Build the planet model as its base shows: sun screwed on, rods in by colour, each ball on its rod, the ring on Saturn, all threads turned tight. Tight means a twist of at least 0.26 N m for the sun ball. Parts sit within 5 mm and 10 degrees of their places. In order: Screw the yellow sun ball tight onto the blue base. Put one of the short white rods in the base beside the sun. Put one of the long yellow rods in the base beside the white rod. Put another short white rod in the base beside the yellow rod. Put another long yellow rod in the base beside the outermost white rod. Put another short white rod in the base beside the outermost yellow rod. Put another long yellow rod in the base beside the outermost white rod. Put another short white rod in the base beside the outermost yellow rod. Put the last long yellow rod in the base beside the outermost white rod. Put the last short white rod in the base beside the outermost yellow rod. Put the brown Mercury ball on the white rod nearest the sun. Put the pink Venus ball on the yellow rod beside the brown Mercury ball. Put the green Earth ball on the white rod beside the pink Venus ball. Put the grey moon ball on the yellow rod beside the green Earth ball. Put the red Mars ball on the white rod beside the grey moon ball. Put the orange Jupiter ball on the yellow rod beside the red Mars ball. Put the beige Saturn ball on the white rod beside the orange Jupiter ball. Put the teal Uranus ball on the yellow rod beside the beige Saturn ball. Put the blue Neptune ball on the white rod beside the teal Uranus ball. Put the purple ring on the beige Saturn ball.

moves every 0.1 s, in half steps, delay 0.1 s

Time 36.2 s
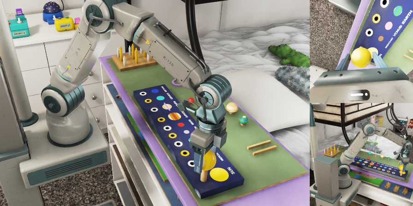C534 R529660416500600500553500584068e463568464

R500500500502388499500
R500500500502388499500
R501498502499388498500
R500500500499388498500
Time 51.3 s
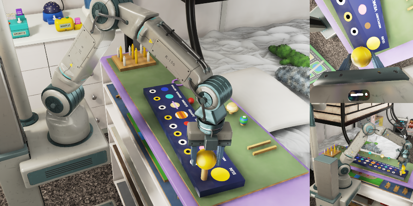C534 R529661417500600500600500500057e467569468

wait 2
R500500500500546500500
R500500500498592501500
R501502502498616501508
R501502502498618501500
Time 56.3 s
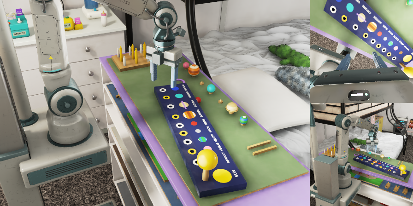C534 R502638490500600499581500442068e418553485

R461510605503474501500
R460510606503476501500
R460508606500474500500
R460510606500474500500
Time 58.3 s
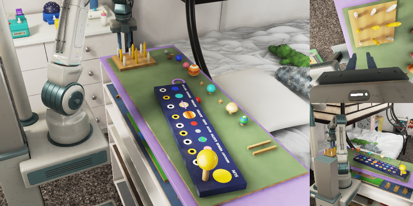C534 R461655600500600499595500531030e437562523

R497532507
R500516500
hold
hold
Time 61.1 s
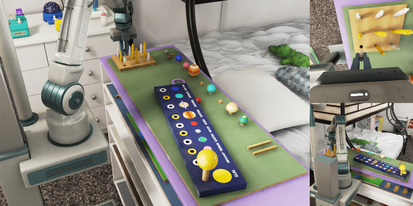C534 R461664601500600501593500537010e438563525

R538466398
R539476395
R539480395
R540486394
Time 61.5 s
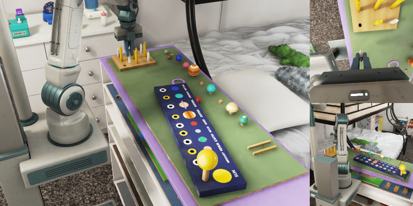C534 R469655578500600501593500537010e432556509

R540488394
R540490394
R539490395
R539490395
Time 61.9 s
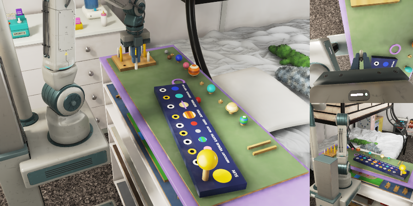C534 R477652556500600501593500537010e426553497

R540490394
R540490394
R539490393
R539490393
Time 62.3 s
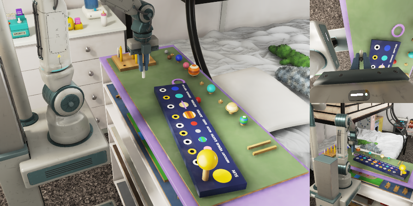C534 R485650534500600501593500537010e420553490

R540490394
R540490394
R540490394
R540490394
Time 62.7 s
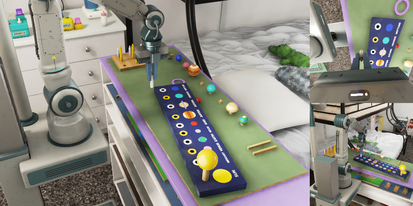C534 R493648512500600501593500537010e418553486

R540490394
R540490394
R540490394
R540490394
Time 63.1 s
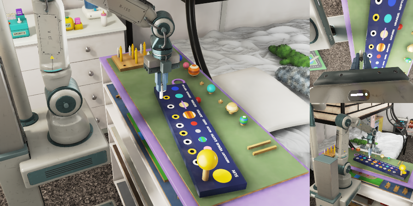C534 R501646490500600501593500537010e421553486

R540490394
R540492394
R540494394499502498500
R540498394
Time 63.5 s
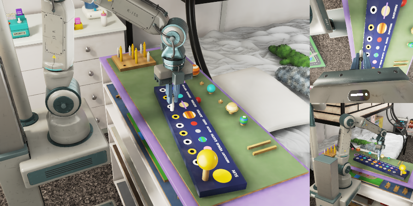C534 R510644467500600500593500537010e430554486

R540502394
R540512394
R539522400
R531538420
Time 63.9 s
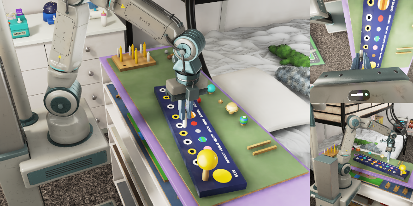C534 R518644445500600500593500537010e445557484

R520550444
R508546473
R502532492
R500516500
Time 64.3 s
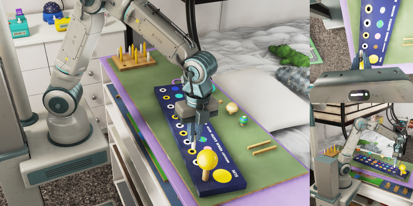C534 R522652433500600500593500537010e457562481

hold
hold
hold
hold
hold
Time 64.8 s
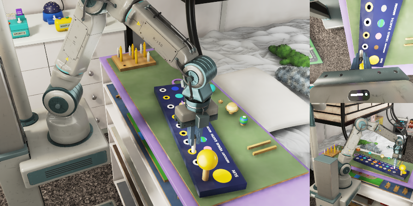C534 R522655433500600500593500537010e458562480

hold
R504492502502504499500
R508484504500508500500
R514476507500512500500
R518476510500516500500
R516492506500516500500
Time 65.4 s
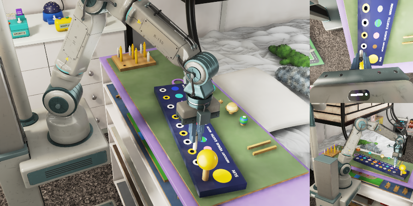C534 R524652433500600500595500532010e457562481

R509512503500514500500
R504524502500510500500
R501522502
hold
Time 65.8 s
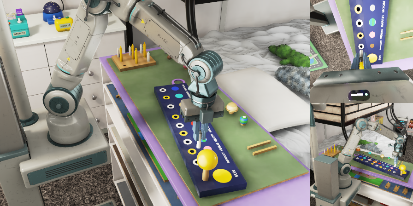C534 R526653434500600500597500523010e460563482

R500504500
hold
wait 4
R500512500
R501524497
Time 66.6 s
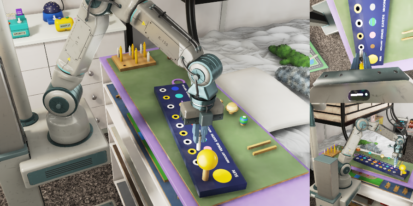C534 R526655435500600500598500522010e460563482

R501542497
R501554497
R499550498
R500536500
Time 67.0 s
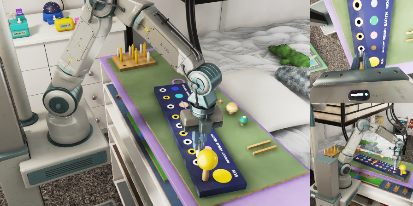C534 R527663434500600500598500522010e464565481

R498524501
R498520501
hold
hold
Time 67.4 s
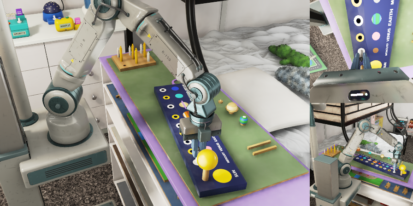C534 R526669434500600500598500522010e466567480

hold
R500508500
R500514500
R500520500
R500524500
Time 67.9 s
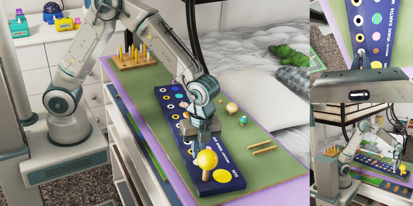C534 R526670434500600500598500522010e466567480

R500524500
R500520500
hold
R500518500
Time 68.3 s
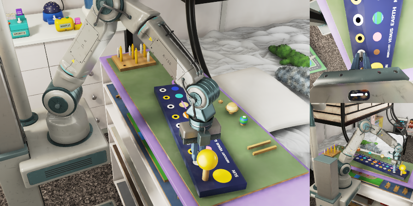C534 R526672434501600500598499522010e468568480

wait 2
R500510500
R500502500
R500500500
R500500500500500500519
hold
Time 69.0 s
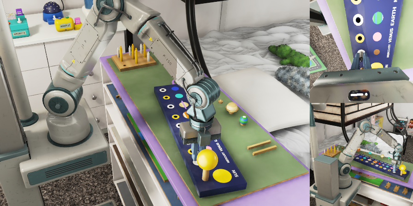C534 R526672434500600500598500522010e467568480

hold
hold
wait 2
R500490500
R498474501
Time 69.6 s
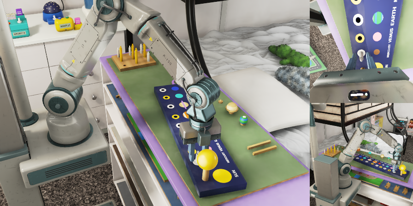C534 R526672434500600500598500522029e467567480

R498452511
R493436526
R485432553
R477436578
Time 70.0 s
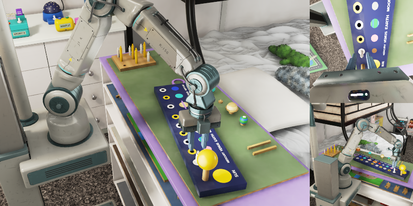C534 R525662438500600500598500522029e462564482

R471450594
R469464602
R467476606
R467482606
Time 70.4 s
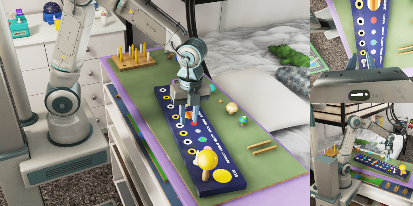C534 R520652457501600500598499522029e447558488

R466486609
R466490609501500502500
R466492609
R468494607
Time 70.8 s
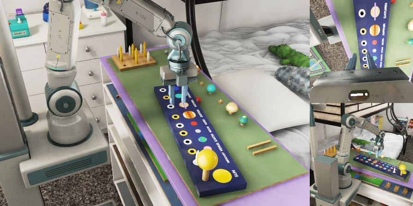C534 R513649480500600500598500522029e434554489

R468494607
R466492609
R465492607
R465492607
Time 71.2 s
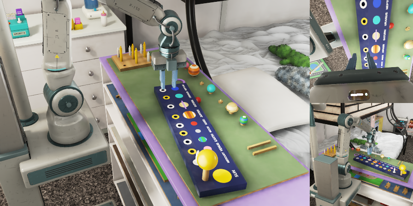C534 R506648503500600500598500522029e427553489

R468492607
R468492607
R468492607
R466494609
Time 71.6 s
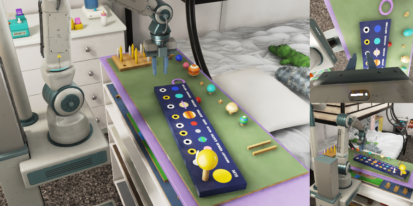C534 R499646525500600500598500522029e425553491

R466494609
R466494609
R468492607
R468492607500500500500
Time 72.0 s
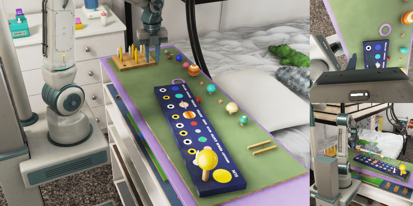C534 R493645545500600500598500522029e428554496

R468492607
R465494607
R465496607
R468496607
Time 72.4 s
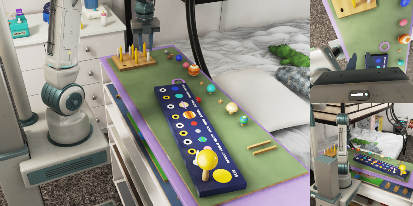C534 R485643570500600500598500521029e432555505

R468500607
R468506607
R467514606
R471524601
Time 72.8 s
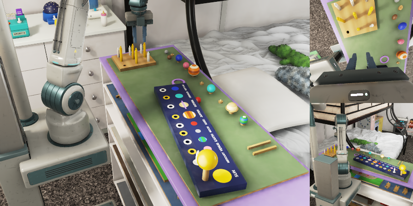C534 R479643590500600500598500522029e436560518

R476540580
R481550555
R492544527
R498532508
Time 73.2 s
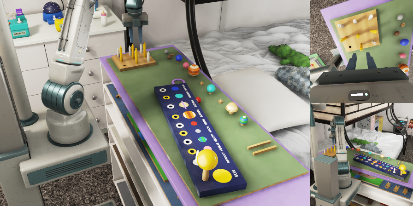C534 R474651607500600500598500522029e440566531

R502518499
hold
hold
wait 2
R500508500
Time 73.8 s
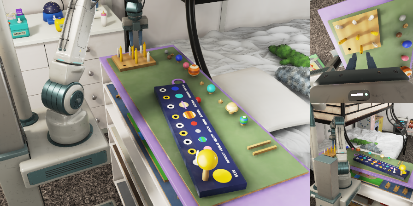C534 R474655608500600500598499522029e440567533

R500520500
R500542500
R499560498
R497568499
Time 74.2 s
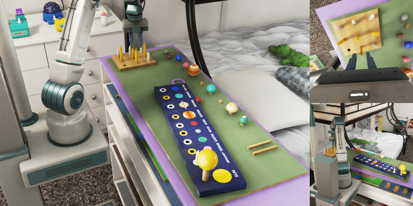C534 R474660608501600500598499522029e441568534

R498564501
R500548500
R501532497
hold
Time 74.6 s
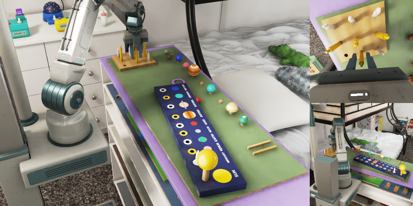C534 R474672608500600500598500522029e443571538

R500504500
hold
R500500500498500501471
hold
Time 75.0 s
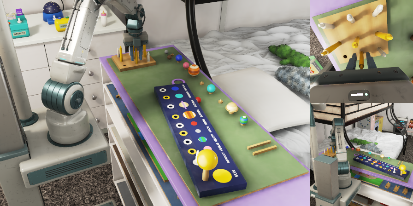C534 R474674608501600500598499522029e443572539

hold
hold
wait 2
R500488500
R500474500
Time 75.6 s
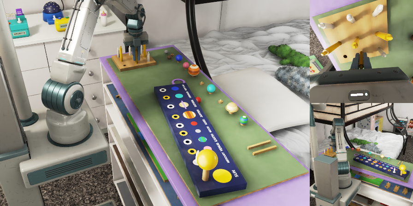C534 R474674608500600499598500522011e443572539

R503454493
R505442482
R514436455
R523440425
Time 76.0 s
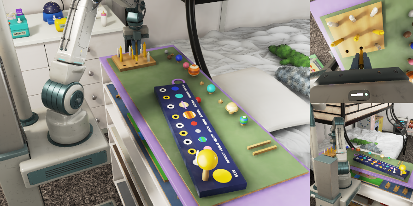C534 R474664606500600500598500522011e442569535

R530452404
R533464397
R534476396500500500500
R535482393
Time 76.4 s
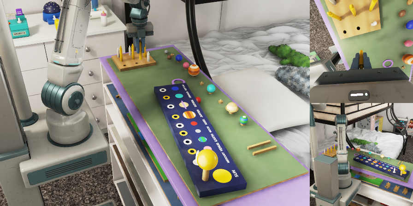C534 R480656589500600500598500522011e438561521

R534486391
R534488391
R534488391
R537488392
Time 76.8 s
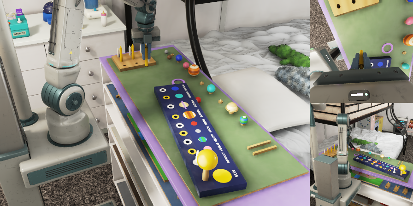C534 R487652564500600500598500522011e434556507

R535488393
R535490393
R534490391
R534490391
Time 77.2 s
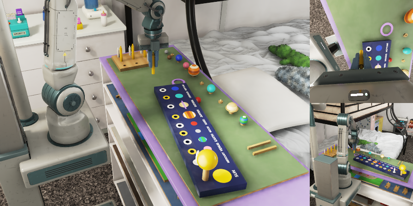C534 R494650544500600500598500522011e430554498

R534488391
R534490391
R535488393
R535490393
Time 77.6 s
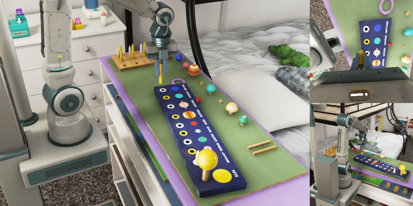C534 R501648518500600500598500522011e427553492

R537490392
R535490390
R534490391500500500500
R535490393
